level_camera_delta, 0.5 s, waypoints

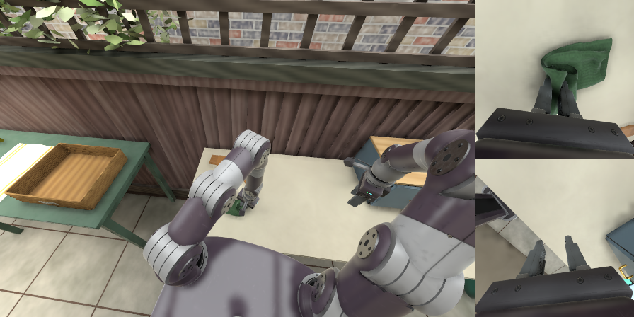R 423 566 282, 0 100 0, 58 0 81, 38. L 35 845 382, -13 99 10, -82 -17 55, 17. Base. Camera 1668, 0 77 64, 100 0 0

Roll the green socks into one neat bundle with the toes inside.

R501500502500500500500 L494496504487497492490 B500500500
